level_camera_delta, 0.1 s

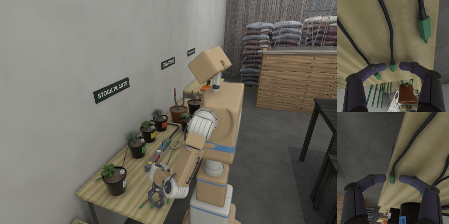R 207 977 1405, 10 93 35, -98 4 18, 26, tips 0 -22 130, 0 21 131. L -137 977 799, -28 93 -22, 71 5 -70, 26, tips 0 22 130, 0 -21 131. Base. Camera 983, -2 42 91, 100 5 0

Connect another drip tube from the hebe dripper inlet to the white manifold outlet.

R501505499499500501500t500500500i500500500 L500505499501500500499t500500500i500499500 B500500500
